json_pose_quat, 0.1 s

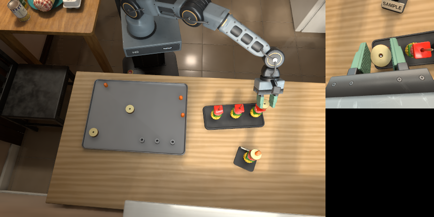R 594 474 1008, 70 -5 -71, -7 -100 0, 38. Camera 882 50 1865, -35 1 -94, 12 99 -4
{"arm": {"position": [0.594, 0.474, 1.008], "rotation": [0.014, 0.924, -0.034, 0.380], "gripper": 0.038}}

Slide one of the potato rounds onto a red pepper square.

{"arm": {"position": [0.594, 0.475, 0.991], "rotation": [0.013, 0.924, -0.034, 0.381], "gripper": 0.032}}
